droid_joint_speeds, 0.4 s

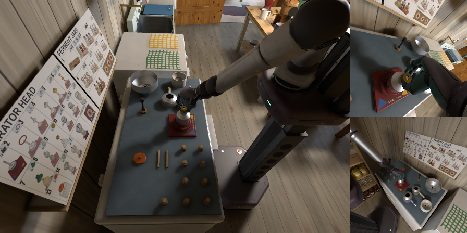R joints -46 54 -40 122 -149 8 -145, 485 -7 159, 4 -2 -100, 75 -66 4, 26, tips 15 27 124, 24 67 126, 6 68 125, -10 40 64, -21 39 58. Torso joints 883. Base. Camera 562 585 801, -4 -64 -77, -100 1 4

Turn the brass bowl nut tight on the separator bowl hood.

[-0.73, 0.87, -0.95, -0.50, 0.55, -1.69, 1.26, 0.90, 0.000, 0.000, 0.000, 0.000, 0.000, 0.000, 0.000, 0.000, 0.000, 0.000, 0.000, -0.010, -0.001, 0.002, -0.008, -0.001, 0.000, 0.000, 0.000]
